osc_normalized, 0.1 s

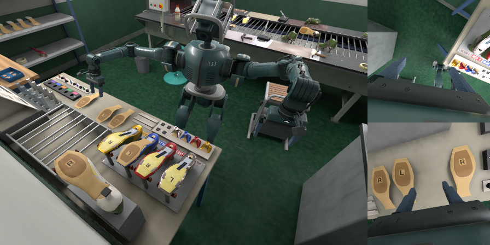R 355 -609 910, 27 -4 -96, -19 -98 -1, 67. L 535 393 1127, 0 0 -100, 0 -100 0, 110. Base. Camera 1028 218 1620, -65 -22 -72, -35 94 3

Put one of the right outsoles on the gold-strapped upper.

[-0.080, -0.123, -0.028, -0.003, 0.006, 0.003, -0.21, 0.000, 0.000, 0.000, 0.000, 0.000, 0.000, -1.00, 0.000, 0.000, 0.000]
